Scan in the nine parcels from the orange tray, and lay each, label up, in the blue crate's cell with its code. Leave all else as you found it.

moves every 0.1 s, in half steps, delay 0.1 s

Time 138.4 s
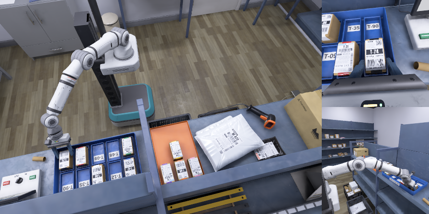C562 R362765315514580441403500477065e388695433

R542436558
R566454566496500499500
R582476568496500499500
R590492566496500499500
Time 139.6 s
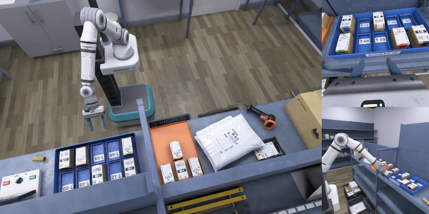C562 R410754353515573433403500478065e413650462

R578508552
R555506538
R532502521
hold
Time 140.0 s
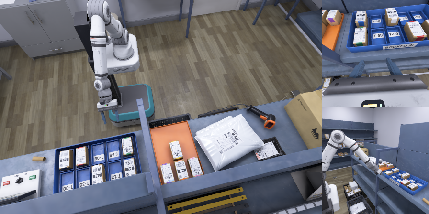C562 R426755363515572432402500478065e420646468

hold
hold
hold
R500500500498500500500
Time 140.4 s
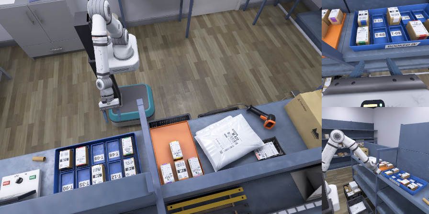C562 R428756364516572432403500478065e421645469

B503500500
B510500500
B521500500
B532500500
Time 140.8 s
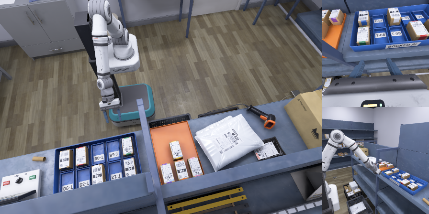C562 R429756365516571431403500478065e423645469

B540500500
B547500500
B551500500
B552500500
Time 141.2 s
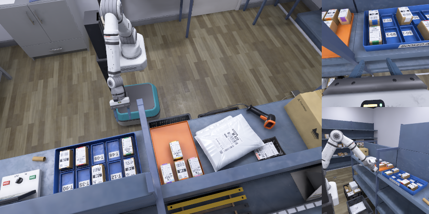C562 R445756367516571431403500478065e439645472

B551500500
B547500500
B540500499
B531500499
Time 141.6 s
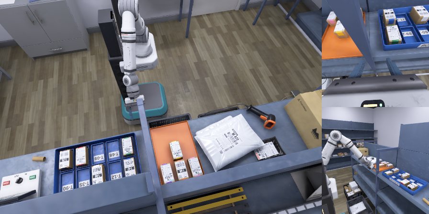C562 R467756371515571431403499478065e460645475

B521500499
hold
hold
hold
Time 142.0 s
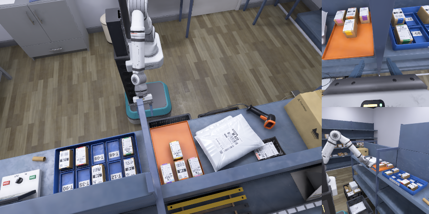C562 R476756373515571431403499478065e469645477

hold
hold
hold
R500500500
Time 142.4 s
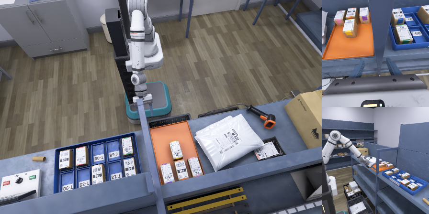C562 R476756373515571431403499478065e469645477

hold
hold
hold
R515480508500498498500 B500500500
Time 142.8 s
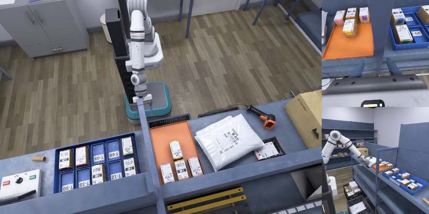C562 R476756372515571431403499478065e469645477

R531458515501498496500
R542442521501496494500
R545440525501496494500
R548436522503496495500
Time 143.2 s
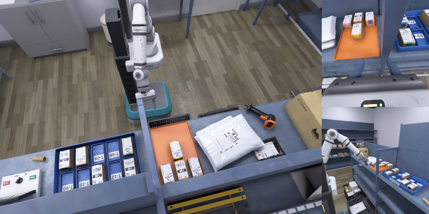C562 R482747376519571432403503475065e471642483

R554434517503496495500
R562438496
R568450470500498498500
R566468443500500502500
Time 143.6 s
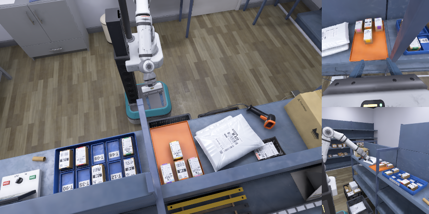C562 R494733377522571433404505473065e474638492

R557486428500502502500
R547500415498504502500
R540512410496504503500
R538520409496504503500
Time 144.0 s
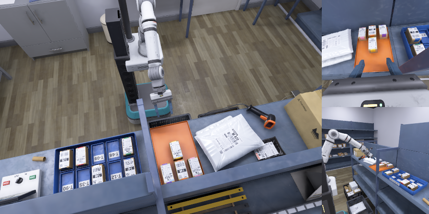C562 R505731361520571433403503475065e479642483

R535526407496504503500
R533532405
R530536402496502501500
R528538400494502499500
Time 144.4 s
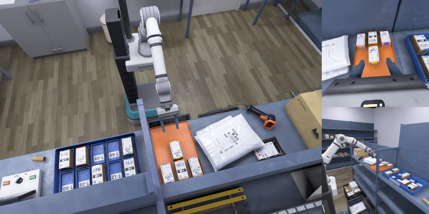C562 R513737341517570431403501477065e484654466

R528538400494502499500
R528540402
R527540404496502501500
R521536421
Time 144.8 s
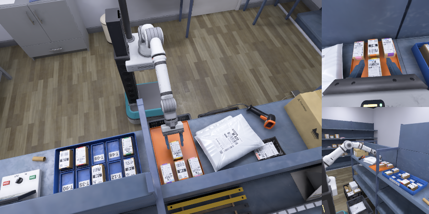C562 R519745320516568429402500478065e489672449

R517526442496500499500
R507512470
R500504490
hold
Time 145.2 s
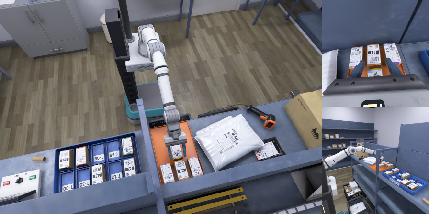C562 R522750309516567427402500478065e492688440

R500500500
R502502500
R507514495
R514526489
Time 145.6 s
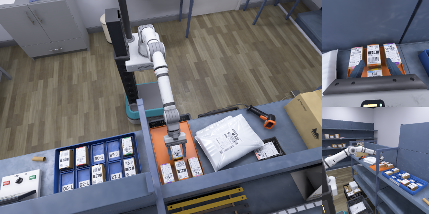C562 R522751309516567427402500478065e492688440

R515540481
R510548476
R506550475
R506548475
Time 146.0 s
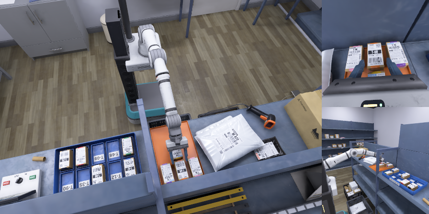C562 R525759305516567427402500478065e493697437

R505538479
R503528483
R502516489
R501508496
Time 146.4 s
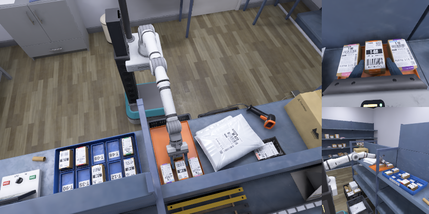C562 R525767301516567427402500478065e494710433

hold
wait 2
R500500500500500500495
hold
hold
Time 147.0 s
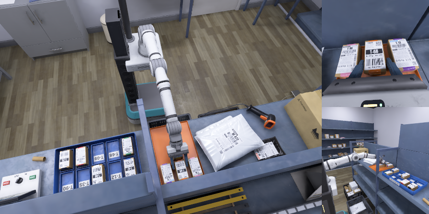C562 R526768301516567427402500478065e494712433

hold
R500498500500500500495
hold
R500498500500500500495
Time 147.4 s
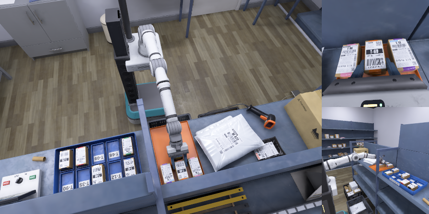C562 R526768301516567427402500478057e494712433

hold
R500500500
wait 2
R500480500
R500458502
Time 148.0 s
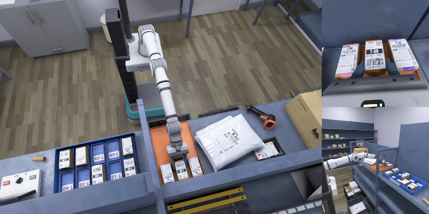C562 R526767301516567427402500478057e494712432

R499442504
R498444511
R493446521
R490448536502498500500
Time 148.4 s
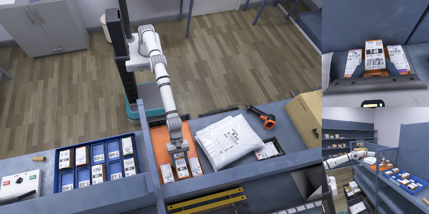C562 R525756302516567427402500478057e494706434

R485446555
R480448572502498500500
R476448587504498499500
R473450596504498499500
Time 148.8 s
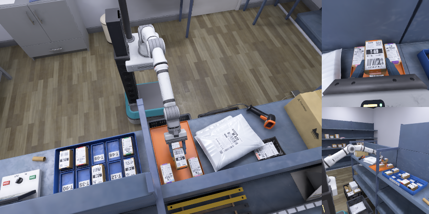C562 R522745315518567428403501477057e491683443

R472456598504498497500
R472462600504498497500
R469466596504498499500
R471470592504496499500
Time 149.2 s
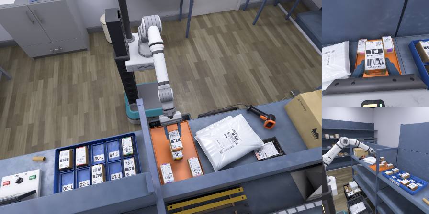C562 R516736336520568430403503476057e486661459

R470476590
R470478586504498499500
R468482586504498499500
R467486584
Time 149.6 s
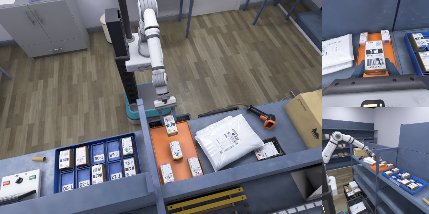C562 R509730355521570432404504474057e482647474

R463490585502498500500
R460492588502496500500
R454498589
R450504587
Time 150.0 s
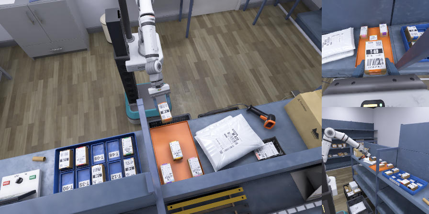C562 R501728373523570433404505472057e477639490

R444510580
R441514571500500502500
R432518556498502502500
R424520543496504503500
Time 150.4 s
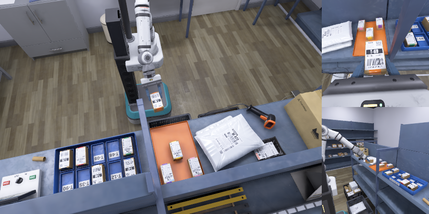C562 R489730390523570433404504472057e473634504

R414520522494506503500
R407518501495508505500
R406520483495506505500
R408518471496504503500
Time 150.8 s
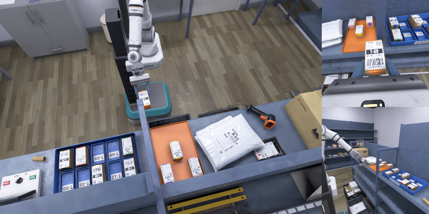C562 R471734394518568429403501476057e469633506

R418516459498504500500
R428516445
R439516435498502502500
R444516428
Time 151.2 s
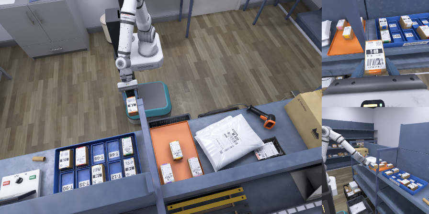C562 R454738384516568428402500478057e463637496

R446518420
R449518411
R449520403
R451518401
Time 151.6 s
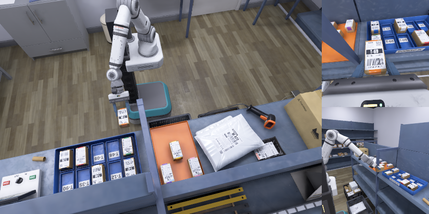C562 R442743366516568428402500478057e456644481

R453520400
R455520398
R457520398
R457518402
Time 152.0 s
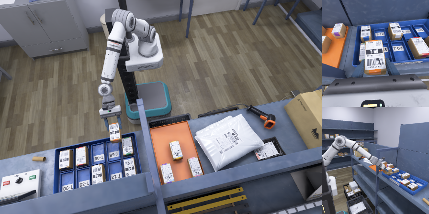C562 R432748345516568428402500478057e449657465

R464516419
R474512439
R489504467
R498498488498500500500
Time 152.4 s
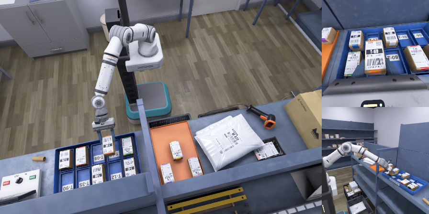C562 R425752329516568428402500479057e444671452

hold
hold
hold
hold
hold
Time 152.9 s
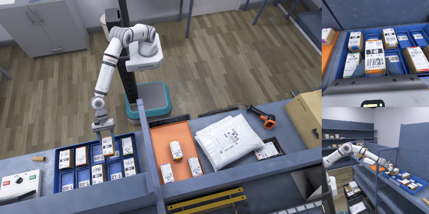C562 R425751329516567428402500478057e444673451

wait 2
R506512501500498498500
R512528502
R510544500
R506548499
